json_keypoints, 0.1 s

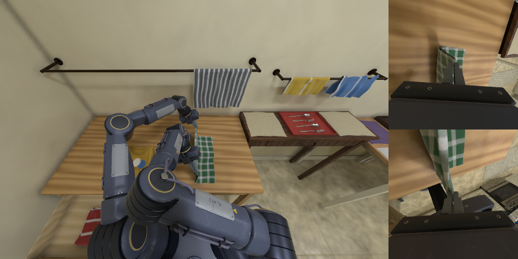R 331 -4 973, -37 -38 -85, 0 -91 41, 2. L 636 -6 972, 10 -40 -91, -1 -91 40, 3. Base. Head 0 49. Camera 52 1 1598, 66 0 -75, 0 -100 0
{"right": {"points": [375.5, 41.4, 1074.7, 331.0, 6.0, 968.5, 330.9, -14.4, 977.7]}, "left": {"points": [623.7, 42.3, 1081.5, 636.1, -16.4, 977.0, 636.3, 4.4, 967.8]}, "base": [0.0, 0.0, 0.000], "head": [0.000, 0.851]}

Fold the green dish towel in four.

{"right": {"points": [376.0, 58.9, 1057.0, 331.1, 21.9, 951.6, 331.1, 3.7, 959.8]}, "left": {"points": [624.7, 60.5, 1063.1, 636.4, -0.3, 959.5, 636.5, 22.8, 949.1]}, "base": [-0.1, 0.0, 0.000], "head": [-0.002, 0.851]}
